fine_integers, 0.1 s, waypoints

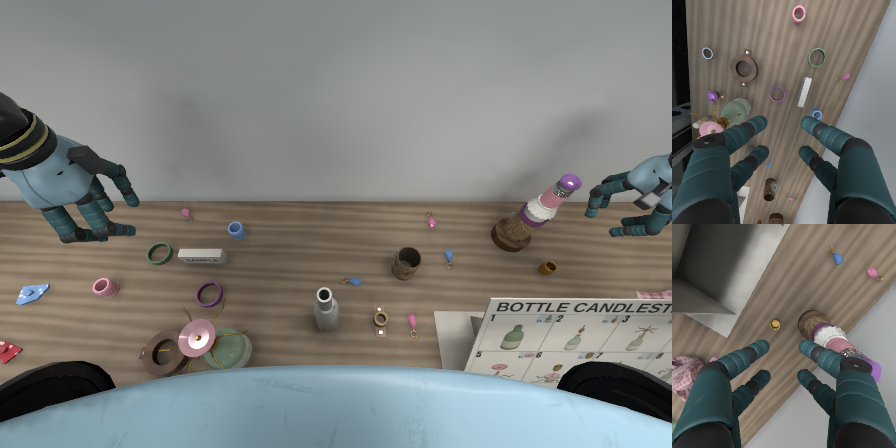R 388 -498 240, 0 0 -100, 82 57 0, 29, tips 19 -23 131, 19 23 131, -19 23 131, -19 -23 131. L 332 317 331, 1 -1 -100, 98 22 0, 34, tips 19 25 131, 19 -25 131, -19 -25 131, -19 25 131. Base. Head 0 60. Camera 118 -1 684, 50 0 -87, 0 -100 0
38843,-49779,24023,-14577,-27816,-72,2948,1884,-2265,13110,1857,2303,13129,-1857,2279,13121,-1857,-2318,13077,33205,31695,33125,19552,24482,-8,3393,1850,2491,13100,1857,-2521,13122,-1857,-2469,13103,-1857,2491,13110,0,0,0,10,10503

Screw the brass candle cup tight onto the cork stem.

38346,-53280,8523,-14456,-27884,107,2988,1883,-2284,13115,1857,2357,13077,-1857,2320,13068,-1857,-2351,13085,33308,31739,33015,19627,24580,-8,3389,1850,2547,13094,1857,-2463,13111,-1857,-2445,13061,-1857,2453,13067,-16,43,1,12,10488
